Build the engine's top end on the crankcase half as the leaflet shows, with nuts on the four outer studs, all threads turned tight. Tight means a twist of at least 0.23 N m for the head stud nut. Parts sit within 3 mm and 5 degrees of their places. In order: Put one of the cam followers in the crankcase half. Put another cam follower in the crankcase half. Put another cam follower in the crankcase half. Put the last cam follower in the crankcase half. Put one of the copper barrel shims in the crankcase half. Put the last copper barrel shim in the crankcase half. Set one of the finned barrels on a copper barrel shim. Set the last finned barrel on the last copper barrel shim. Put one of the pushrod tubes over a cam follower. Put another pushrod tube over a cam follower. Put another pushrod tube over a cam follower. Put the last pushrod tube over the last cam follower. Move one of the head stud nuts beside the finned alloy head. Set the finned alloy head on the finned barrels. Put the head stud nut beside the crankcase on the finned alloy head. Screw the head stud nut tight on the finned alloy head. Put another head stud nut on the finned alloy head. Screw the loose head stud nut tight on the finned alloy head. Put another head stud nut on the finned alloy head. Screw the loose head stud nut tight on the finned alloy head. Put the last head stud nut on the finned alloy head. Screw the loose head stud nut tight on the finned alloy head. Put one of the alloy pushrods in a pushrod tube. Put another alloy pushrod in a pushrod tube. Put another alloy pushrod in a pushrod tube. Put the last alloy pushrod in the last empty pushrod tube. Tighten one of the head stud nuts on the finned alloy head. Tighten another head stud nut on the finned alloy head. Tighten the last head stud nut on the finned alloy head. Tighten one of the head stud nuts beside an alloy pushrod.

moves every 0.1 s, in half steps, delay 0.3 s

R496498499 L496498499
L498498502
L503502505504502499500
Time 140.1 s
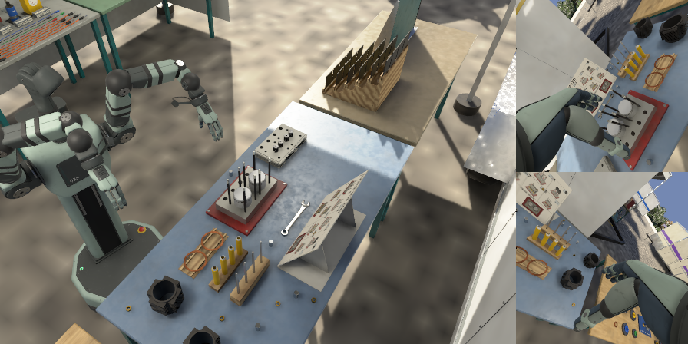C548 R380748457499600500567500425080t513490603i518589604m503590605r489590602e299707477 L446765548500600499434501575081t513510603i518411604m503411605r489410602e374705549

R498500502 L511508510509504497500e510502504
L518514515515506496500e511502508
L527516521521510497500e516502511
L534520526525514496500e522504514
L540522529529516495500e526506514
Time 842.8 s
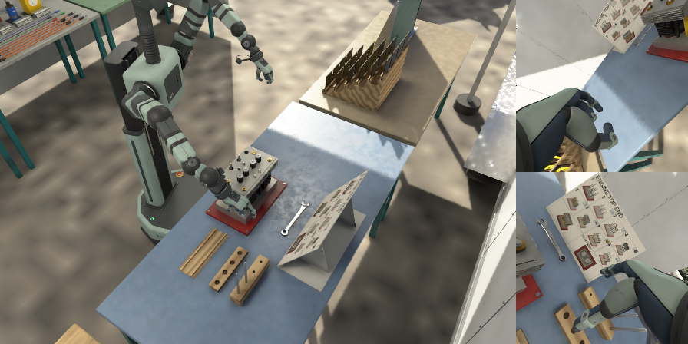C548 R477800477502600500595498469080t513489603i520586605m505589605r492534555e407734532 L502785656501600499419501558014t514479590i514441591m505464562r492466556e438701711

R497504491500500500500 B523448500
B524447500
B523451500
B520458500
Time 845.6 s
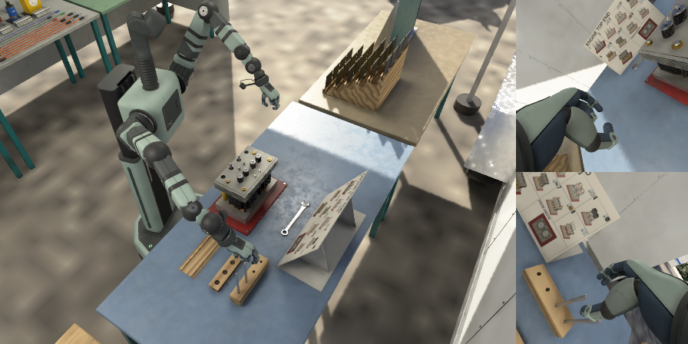C548 R482802431502600500595498469043t513509605i520566605m505564605r492534555e411734488 L508785609501600500419501559014t514479590i514441591m505464562r492466556e443701666

Rt500503499m500496499
R495500503t500499500i500499500m500499500
R495500503500502500500t500502500i500499500m500499500
Ri500498500m500499500
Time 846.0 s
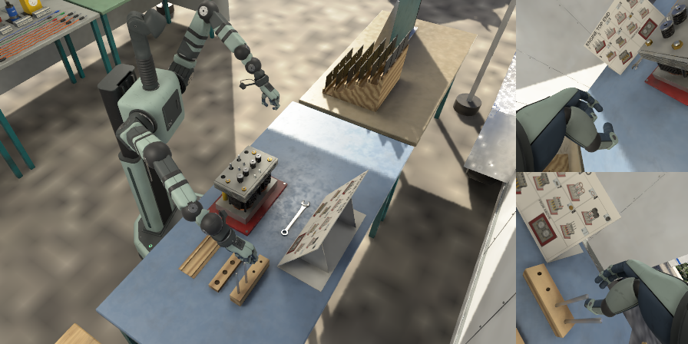C548 R482803431502600500595498469026t513519604i520558605m505558605r492534555e411734488 L508785609501600500419501559014t514479590i514441591m505464562r492466556e443701666

Rt500508499i500496499m500497499r500500498
R497500504t500501500i501500500m500501500r500500501
Ri500501500m500501500r500500501
Rr500500501
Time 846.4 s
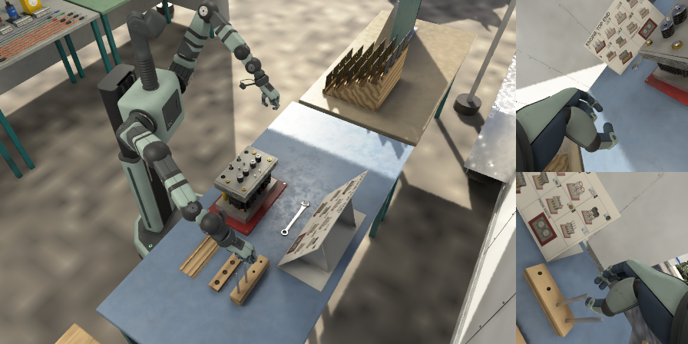C548 R481803431502600500595498468022t513521604i520556605m505557605r492534555e411734488 L508785609501600500419501559014t514479590i514441591m505464562r492466556e443701666

R497498504t500499500i500501500
R497500504
hold
hold
hold
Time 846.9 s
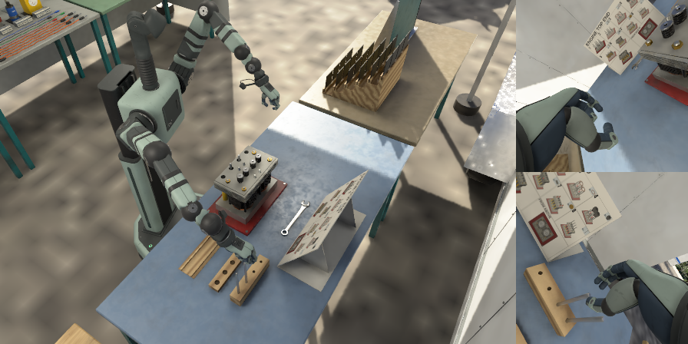C548 R481803432502600500595498468024t513521604i520557605m505557605r492534556e411733488 L508785609501600500419501559014t514479590i514441591m505464562r492466556e443701666

R497514504
R495528503
R495532503
R497528504502500500500
R497516504
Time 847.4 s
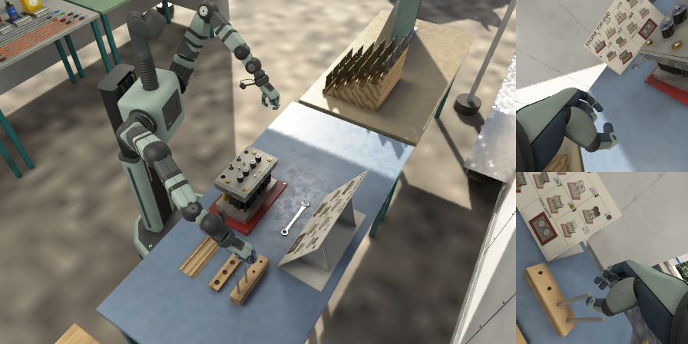C548 R481806432502600500595498468024t513521604i520557605m505557605r492534556e412735487 L508785609501600500419501559014t514479590i514441591m505464562r492466556e443701666

hold
hold
Rt500501500i500499500m500499500
Rt500505500i500495500m500496500
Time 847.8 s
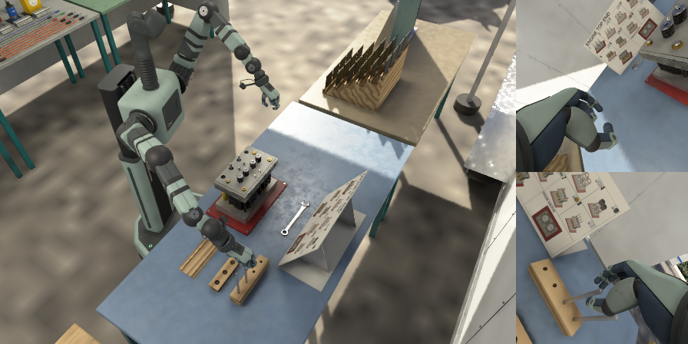C548 R481811432502600501595499468024t513521604i520557605m505557605r492534556e412737487 L508785609501600500419501559014t514479590i514441591m505464562r492466556e443701666

hold
Rt500504500i500495500m500496500
Rt500504500i500495500m500496500
Ri500495500m500496500
Rt500504500i500495500m500496500
